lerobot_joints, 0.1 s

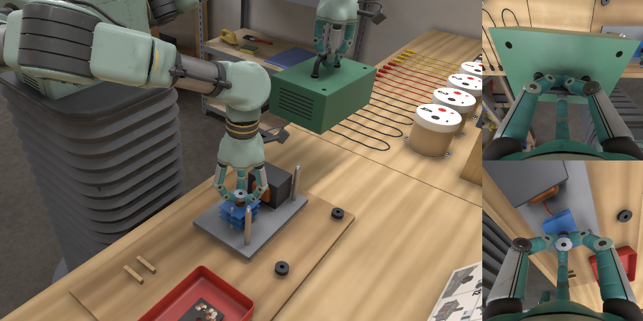R joints 108 6 -119 88 -91 76 -75, 500 7 107, 0 0 -100, 59 -81 0, 20, tips 0 -17 146, 17 10 146, -15 9 146. L joints 121 49 -106 91 -111 121 -60, 501 316 295, 0 0 -100, 50 -86 0, 0, tips 0 4 146, 5 -5 146, -5 -4 147. Torso joints 333. Base. Camera 869 -458 632, -50 63 -60, 77 63 2
{"right_j1.pos": 107.9, "right_j2.pos": 6.2, "right_j3.pos": -119.4, "right_j4.pos": 88.2, "right_j5.pos": -90.7, "right_j6.pos": 76.1, "right_j7.pos": -74.9, "right_grip.pos": 14, "right_thumb_x.pos": 0.0, "right_thumb_y.pos": -16.8, "right_thumb_z.pos": 146.3, "right_index_x.pos": 17.0, "right_index_y.pos": 9.6, "right_index_z.pos": 146.3, "right_middle_x.pos": -15.3, "right_middle_y.pos": 9.5, "right_middle_z.pos": 145.6, "left_j1.pos": 121.1, "left_j2.pos": 48.7, "left_j3.pos": -105.6, "left_j4.pos": 91.0, "left_j5.pos": -111.4, "left_j6.pos": 120.9, "left_j7.pos": -60.4, "left_grip.pos": 0, "left_thumb_x.pos": 0.0, "left_thumb_y.pos": 3.8, "left_thumb_z.pos": 146.4, "left_index_x.pos": 4.8, "left_index_y.pos": -4.6, "left_index_z.pos": 146.1, "left_middle_x.pos": -5.2, "left_middle_y.pos": -4.3, "left_middle_z.pos": 147.2, "t1.pos": 332.7, "forward.pos": 0.0, "left.pos": 0.0, "turn_left.pos": 0.0}

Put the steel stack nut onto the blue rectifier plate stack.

{"right_j1.pos": 107.9, "right_j2.pos": 6.2, "right_j3.pos": -119.6, "right_j4.pos": 88.3, "right_j5.pos": -91.0, "right_j6.pos": 75.7, "right_j7.pos": -39.0, "right_grip.pos": 4, "right_thumb_x.pos": 1.0, "right_thumb_y.pos": -0.9, "right_thumb_z.pos": 138.3, "right_index_x.pos": -4.6, "right_index_y.pos": -2.7, "right_index_z.pos": 133.4, "right_middle_x.pos": 3.3, "right_middle_y.pos": -0.4, "right_middle_z.pos": 135.6, "left_j1.pos": 121.2, "left_j2.pos": 48.7, "left_j3.pos": -105.6, "left_j4.pos": 90.9, "left_j5.pos": -111.4, "left_j6.pos": 121.0, "left_j7.pos": -60.4, "left_grip.pos": 34, "left_thumb_x.pos": 0.0, "left_thumb_y.pos": -26.3, "left_thumb_z.pos": 122.9, "left_index_x.pos": -29.5, "left_index_y.pos": 16.7, "left_index_z.pos": 110.5, "left_middle_x.pos": 30.9, "left_middle_y.pos": 17.6, "left_middle_z.pos": 109.6, "t1.pos": 333.3, "forward.pos": 0.1, "left.pos": 0.1, "turn_left.pos": 0.0}
